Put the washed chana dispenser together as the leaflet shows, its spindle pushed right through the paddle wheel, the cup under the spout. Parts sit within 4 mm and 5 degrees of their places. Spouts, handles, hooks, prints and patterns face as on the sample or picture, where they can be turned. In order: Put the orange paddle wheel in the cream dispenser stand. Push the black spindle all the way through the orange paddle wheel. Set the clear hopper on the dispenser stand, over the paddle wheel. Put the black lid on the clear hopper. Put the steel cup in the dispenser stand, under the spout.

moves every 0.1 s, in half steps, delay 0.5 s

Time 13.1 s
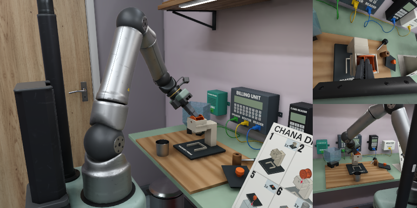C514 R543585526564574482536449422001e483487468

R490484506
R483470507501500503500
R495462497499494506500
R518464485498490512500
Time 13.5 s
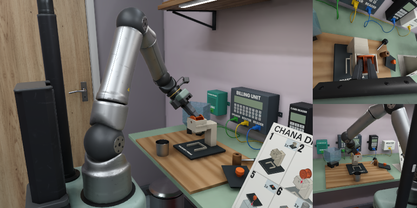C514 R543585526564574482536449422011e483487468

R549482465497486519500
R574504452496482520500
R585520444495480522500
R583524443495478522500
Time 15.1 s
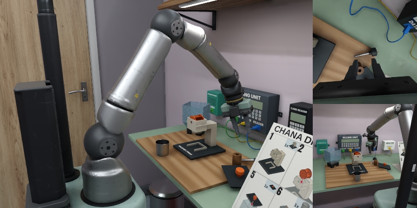C514 R586594496528596492583472452034e510491450

hold
hold
R503512499
R504524497502500501500
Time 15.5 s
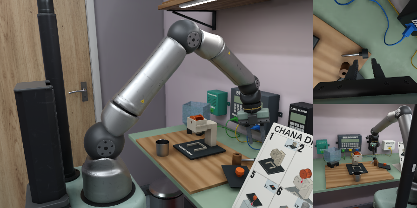C514 R597601488517598492590481462034e522499447

R506538497
R507544495501500503500
R506540497
R505534498
R504528500
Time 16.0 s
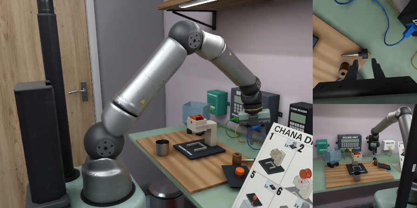C514 R598602488517598493591482462034e523500447

R503524499
R501514498
hold
hold
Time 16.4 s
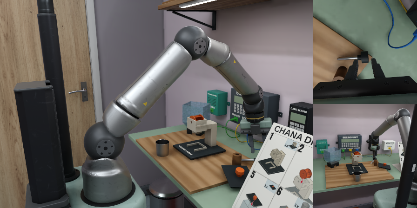C514 R599611487515599493591484462034e528504447

R500500500500500500466
hold
hold
hold
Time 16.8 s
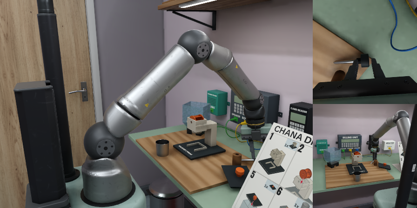C514 R600616486515599493591483462034e530506448

hold
hold
R500482500
R496462498500502500500
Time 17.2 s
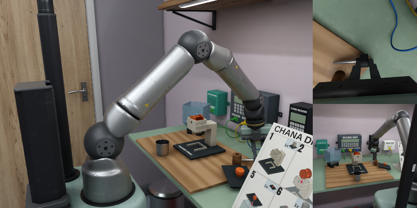C514 R600616486515599493591483462020e530506448

R480446491503514499500
R463442484503526499500
R451452480502532501500
R445466479504536502500
R445472479504538502500
R444470478502536501500
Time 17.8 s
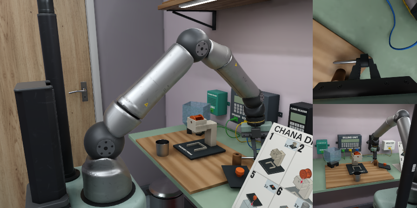C514 R599612486515599493591483461020e528504447

R444474481502536501500
R443476483504538500500
R443478487504538500500
R443482492504536502500
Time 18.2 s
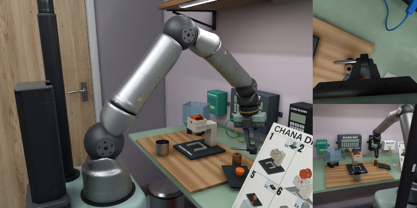C514 R589602482514599493579485441020e518495445

R441486495502536501500
R439486499502536501500
R439488503504538500500
R440492506504538500500
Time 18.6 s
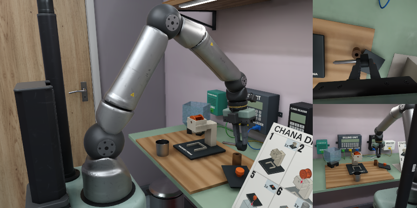C514 R577596478511599492559486420020e506488443

R439494508504536502500
R437494511504536502500
R438496514504538502500
R437498516502538501500
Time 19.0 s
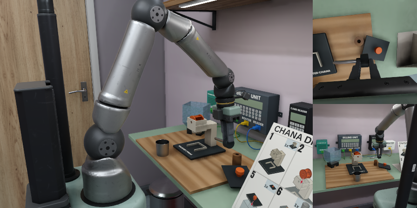C514 R566593477509599491538488408020e496483442

R436500517503536499500
R436500517504536500500
R439500517504536502500
R439500519504538502500
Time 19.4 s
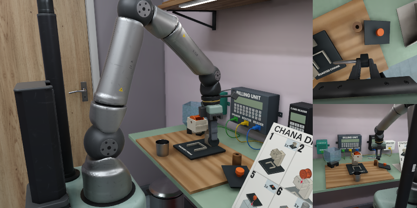C514 R550591479506600492507492401020e487480441

R442498523504538500500
R448496524504536500500
R454496530504536502500
R458494534502538501500
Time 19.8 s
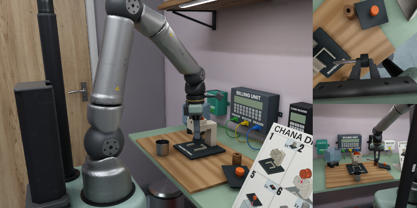C514 R538591482504600493482494402020e479478439

R464492537503538499500
R469492540504536500500
R476490544504536500500
R480490549504536500500
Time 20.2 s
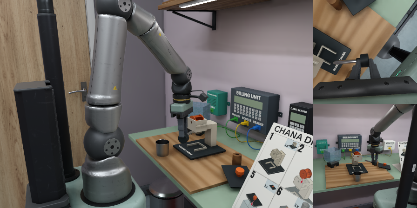C514 R523591487502600495452497413020e474477437

R488488551504536500500
R494488549504532502500
R499492540502524501500
R501494528503516499500
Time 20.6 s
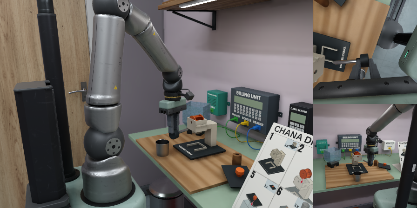C514 R516590494501600497431498427020e472477438

R500496513503508499500
R500498504500502500500
hold
hold
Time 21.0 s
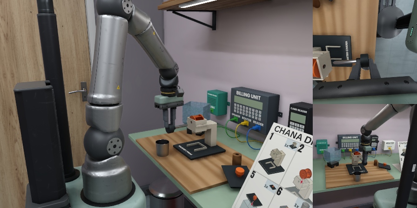C514 R512587506499600500413499451020e474477442

R511500504501500498500
R522502510
R524502511
R522500510
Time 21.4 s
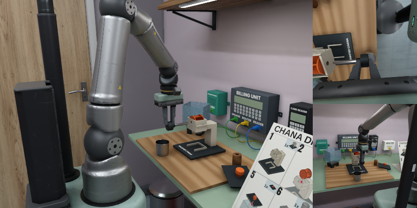C514 R512586509500600501409500458020e475478443

R522500510
R526500512
R527500513
R532500513
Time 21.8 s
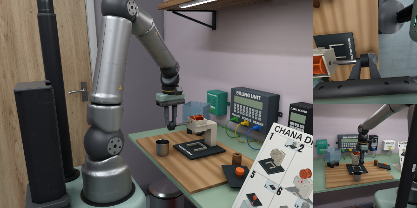C514 R515586511500600501409500458020e477478445

R537502516
R537502516
R537502516
R537502516
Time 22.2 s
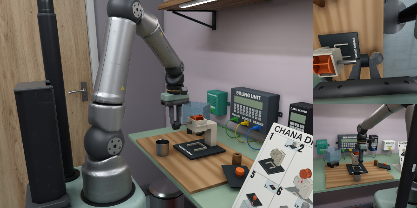C514 R519587513500600500409500458020e480479447

R535502515
R532502513e523508508
R523502508
hold
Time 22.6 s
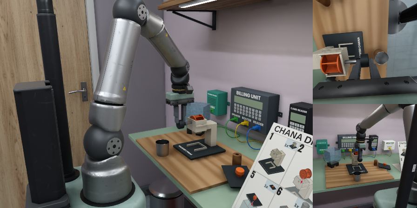C514 R525586516500600500409500458020e484481450

hold
R503500499506500501500
R501500498512502502500
R499498497
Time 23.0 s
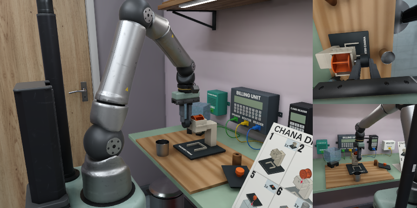C514 R531587518499600500409500458020e488483453

R498498499503500499500
hold
hold
R500500500500500500510
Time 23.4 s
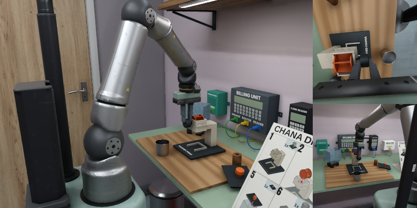C514 R531587518499600502409500458020e489482452

R500500500500500500504
hold
hold
hold
hold
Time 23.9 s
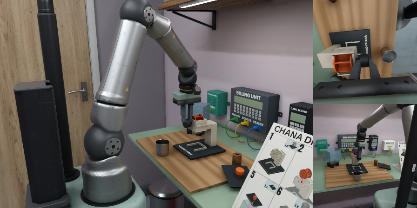C514 R531586518498600506409501458020e488482450

hold
hold
hold
hold
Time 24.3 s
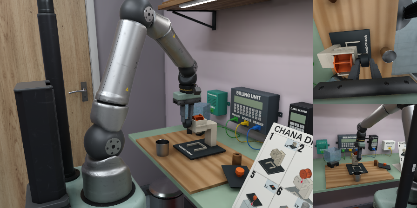C514 R531586518498600506409501458024e488482450

hold
hold
hold
R500484500
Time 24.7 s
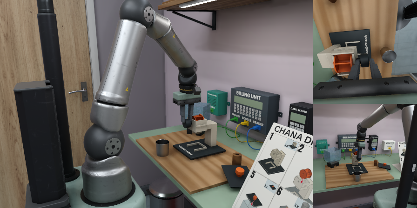C514 R531586518498600506409501458024e488482450

R501466503501500503500
R508454523503494504500
R517454548504486505500
R523470574508480507500
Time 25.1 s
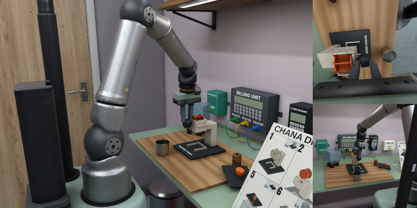C514 R531586518498600506409501458024e488482450

R528488591510478508540
R533498598509476509540
R534498596509474509540
R532496595511474508540
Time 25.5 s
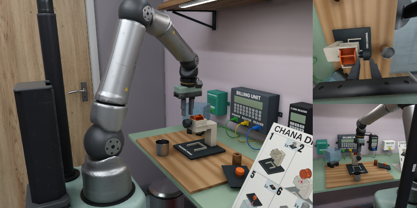C514 R532579522496600507411500455024e487481450

R531496597511476508537
R531498597511476508500
R531498597511476508500
R530496587510478508500
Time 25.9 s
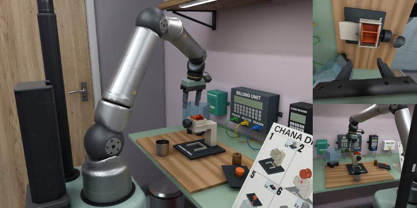C514 R539576541488599512420498440073e499489460

R528496579508480507500
R521496562507484504500
R514500542505490503500
R506498522504494502500
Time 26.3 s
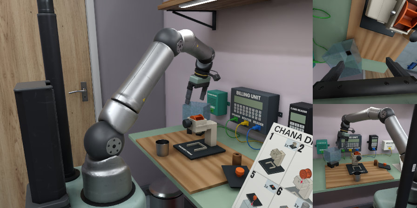C514 R546575563479596516433498426110e511503474

hold
hold
hold
R499516502
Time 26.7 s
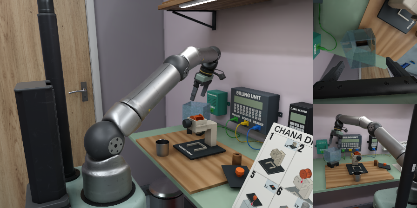C514 R551575577472594517444499417110e518526491

R497534505
R494546506
R493552505501502498500
R494548503
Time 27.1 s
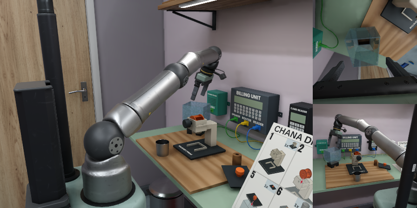C514 R552574580471594518446499416110e518534495

R495540504
R495538504
R495530502
R497516501
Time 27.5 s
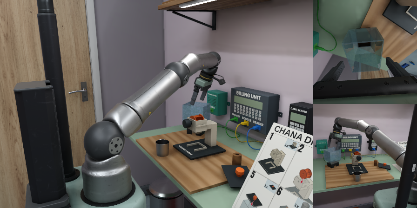C514 R551582581471594518446499416110e519533494

hold
hold
R500500500502500501482
hold
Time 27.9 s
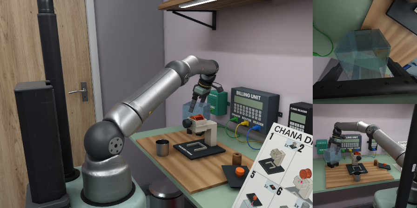C514 R549591581472594519445500416110e519532493

hold
hold
hold
hold
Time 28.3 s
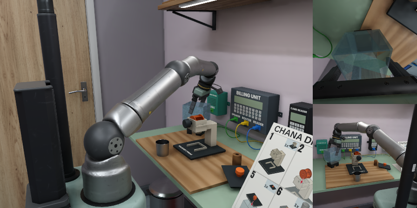C514 R549593582472594519445500416110e520532493

R500482500
R499462497
R493440485500504500500
R486424467501510498500e493426455
R479418450501516498500
R475422436501518498500
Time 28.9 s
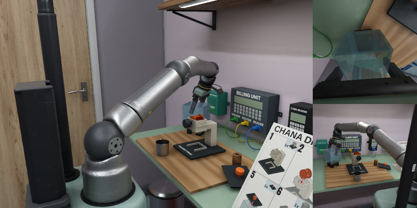C514 R549593581471594519445501416096e520531493

R473428433502518496500
R471428432504520497500
R473426433503520499500
R474426431501520498500
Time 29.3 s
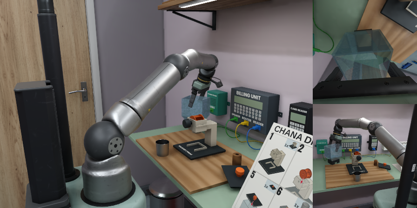C514 R548581578472594520442501418096e518523488

R475430429501520498500
R478436424501520498500
R488448418501522498500
R496460411502524496500
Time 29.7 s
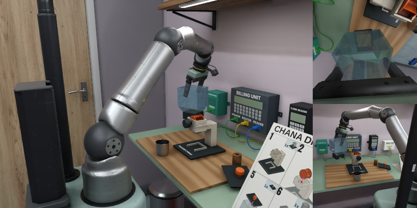C514 R542565564478594526431504428096e510500470

R508482411502524496500
R518502417501520498500
R521512441500514500500
R516510463501508498500
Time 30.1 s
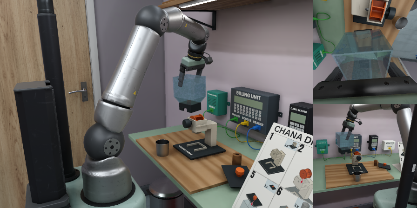C514 R537552550483594530422505438096e497486454

R508506481
R501500494500502500500
hold
hold
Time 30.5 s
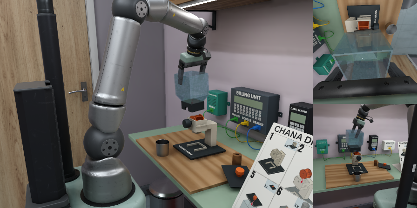C514 R537546529491594534411508455096e483479442

R502512501
R502526501
R502528501
R501522498
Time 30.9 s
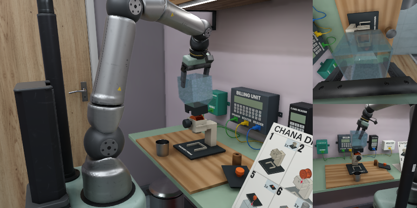C514 R539548524493593535410509458096e481478439

R503516499
R504510502
R505506503498500504500
R508508502496500507500
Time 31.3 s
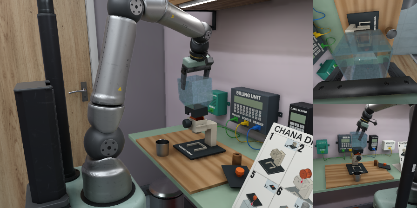C514 R540551524493593535409509459096e482478440

R511512504495500509500
R509514505497500510500
R505514503499500506500
R503512499498500504500
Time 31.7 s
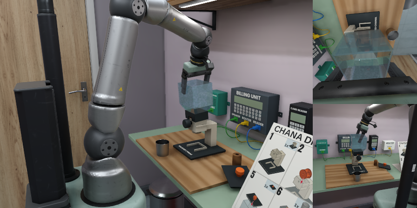C514 R540555524493593535409509458096e483479440

R500506500
hold
R500500500
hold
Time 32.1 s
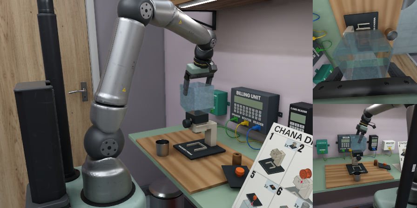C514 R542557525487594532409502458096e489480443

R500502500500500500514
hold
hold
hold
hold
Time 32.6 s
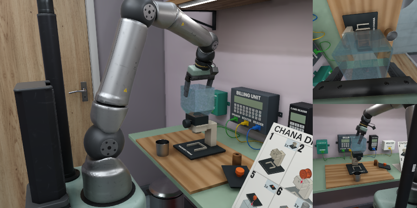C514 R542559525486594531409500458096e490481444

hold
R502482496
R504462493
R508440481500502500500
R515432467497504501500
R529456443497506501500
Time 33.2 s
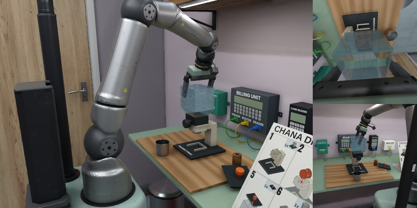C514 R542559525486594531409500458110e490481444

R540492419495508502500
R545514406495510502500
R545522409495512502500
R543536412492512502500
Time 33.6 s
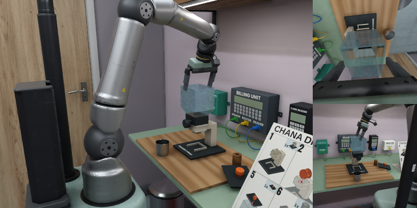C514 R543552523486594531409500459110e488480442

R542550416492512502500
R537562424493512501500
R533570431493512501460
R531578439493510501460
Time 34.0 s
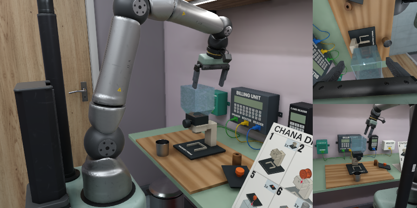C514 R552548504487595529406498466110e486479438

R529584443495510502460
R525586445495512502482
R524588447493512501500e542514491
R525588450493510501500
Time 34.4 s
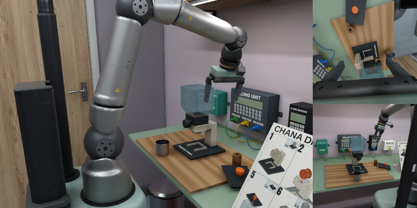C514 R560558489488596526404495473110e488479436

R526586448496510500500
R524582452496510500500
R519574456495510502500
R516556466496508500500
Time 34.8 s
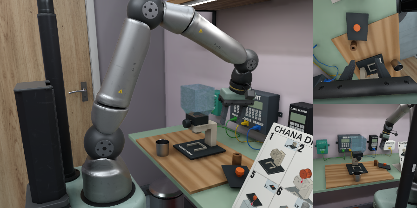C514 R567578474489597522402493483052e495482435

R510536478496504498500
R504516489498502499500
hold
hold
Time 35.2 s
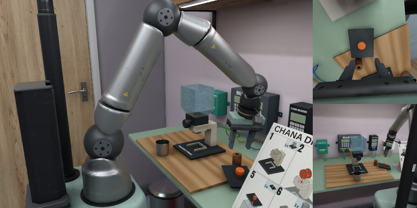C514 R572597463490598519401491491052e506486434

hold
R498512504498500499500
R494524506
R493536508496500498500
